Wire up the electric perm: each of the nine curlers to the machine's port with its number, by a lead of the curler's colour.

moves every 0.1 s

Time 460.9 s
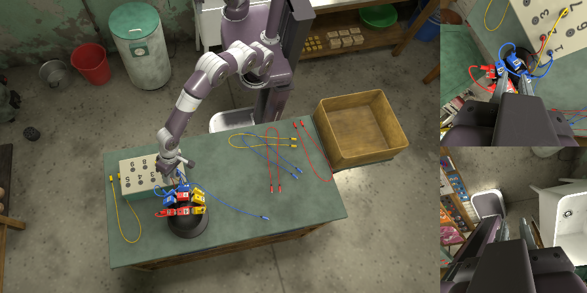C566 R474803586500600500479500598026e494681571 L456791349492594468550531581026e498697410

L548455507501493489500
L556466502502493488500
L562477498502493487500
L565491494501493486500
L565504490501492487500
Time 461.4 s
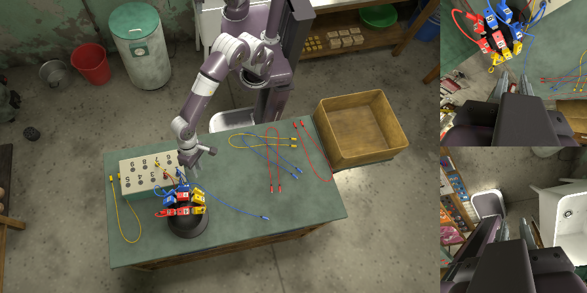C566 R474803586500600500479500598026e494681571 L482776349513594470546521586026e510685415

L564516488501493488500
L561525486501493488518
L557532485501494489500
L553537485501494489500
L549542484500495490500
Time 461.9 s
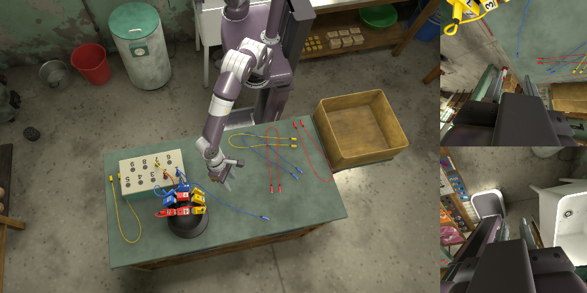C566 R474803586500600500479500598026e494681571 L516790342538589476537509592044e516693403

L546546484500495491500
L543549485500496492500
L540551485500496493500
L537553485499496493500
L534555485499497493500
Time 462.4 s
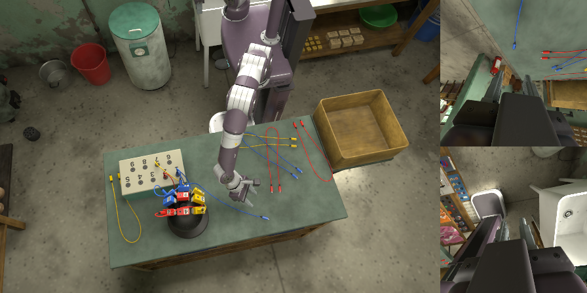C566 R474803586500600500479500598026e494681571 L539817333552583481530503595044e521716388

L531556486500497494500
L528556487500497494500
L524553489499498495500
L519546491499499497500
L514537494
